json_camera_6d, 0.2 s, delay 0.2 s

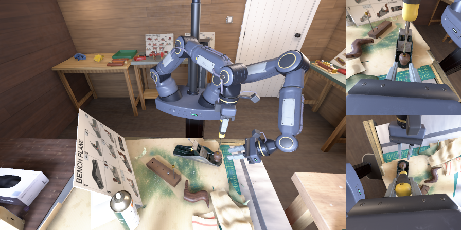R 208 46 658, 4 81 59, -18 59 -79, 32. L 266 178 730, -74 32 59, 34 -57 75, 30. Base. Camera 670, -5 -80 -59
{"right": {"position": [0.208, 0.046, 0.658], "rotation": [0.983, 0.077, -0.169, -0.182, 0.586, -0.790], "gripper": 0.032}, "left": {"position": [0.266, 0.178, 0.730], "rotation": [-0.574, -0.757, -0.312, 0.344, -0.568, 0.747], "gripper": 0.030}, "base": [0.000, 0.000, 0.000]}

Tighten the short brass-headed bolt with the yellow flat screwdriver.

{"right": {"position": [0.208, 0.047, 0.660], "rotation": [0.443, 0.519, -0.731, -0.895, 0.296, -0.333], "gripper": 0.000}, "left": {"position": [0.266, 0.178, 0.730], "rotation": [-0.574, -0.757, -0.313, 0.344, -0.569, 0.747], "gripper": 0.030}, "base": [0.000, 0.000, 0.000]}
